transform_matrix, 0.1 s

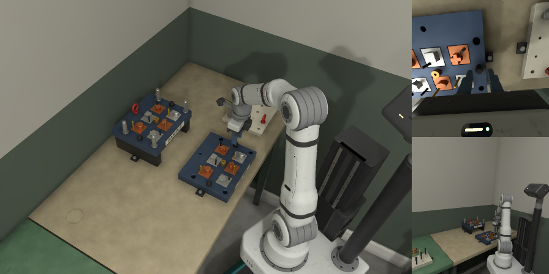R -69 -408 80, 0 0 -100, -93 -38 0, 32. Base. Camera 651 253 1142, -44 -51 -74, -79 61 4
matrix: 0.378 -0.926 -0.002 -0.069 -0.926 -0.378 -0.004 -0.408 0.003 0.003 -1.000 0.080; gripper: 0.032
base: 0.000 0.000 0.000

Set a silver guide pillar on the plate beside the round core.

matrix: 0.378 -0.926 -0.001 -0.082 -0.926 -0.378 -0.002 -0.427 0.001 0.001 -1.000 0.093
